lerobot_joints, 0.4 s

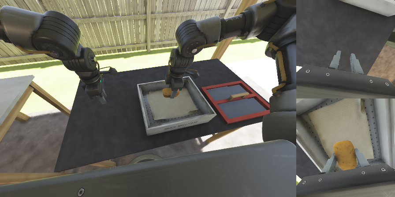R joints 114 27 -113 118 -70 14 94, 463 -191 131, 0 0 -100, -100 8 0, 54. L joints 121 24 -113 122 -67 19 -77, 439 162 168, 0 0 -100, -99 -10 0, 30. Torso joints 686. Base. Head -8 53. Camera 121 -12 553, 60 -8 -80, -14 -99 0
{"right_j1.pos": 114.3, "right_j2.pos": 27.1, "right_j3.pos": -112.7, "right_j4.pos": 118.3, "right_j5.pos": -70.0, "right_j6.pos": 13.6, "right_j7.pos": 93.7, "right_grip.pos": 49, "left_j1.pos": 121.0, "left_j2.pos": 23.7, "left_j3.pos": -112.7, "left_j4.pos": 122.4, "left_j5.pos": -66.9, "left_j6.pos": 19.0, "left_j7.pos": -77.2, "left_grip.pos": 27, "t1.pos": 685.7, "forward.pos": 0.0, "left.pos": 0.0, "turn_left.pos": 0.0, "pan.pos": -8.0, "tilt.pos": 53.1}

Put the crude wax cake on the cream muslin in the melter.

{"right_j1.pos": 114.4, "right_j2.pos": 27.1, "right_j3.pos": -112.7, "right_j4.pos": 118.3, "right_j5.pos": -70.0, "right_j6.pos": 13.7, "right_j7.pos": 93.7, "right_grip.pos": 40, "left_j1.pos": 121.0, "left_j2.pos": 23.9, "left_j3.pos": -112.7, "left_j4.pos": 122.6, "left_j5.pos": -66.9, "left_j6.pos": 18.9, "left_j7.pos": -77.2, "left_grip.pos": 27, "t1.pos": 685.7, "forward.pos": -13.6, "left.pos": 0.2, "turn_left.pos": -1.8, "pan.pos": -8.0, "tilt.pos": 53.1}
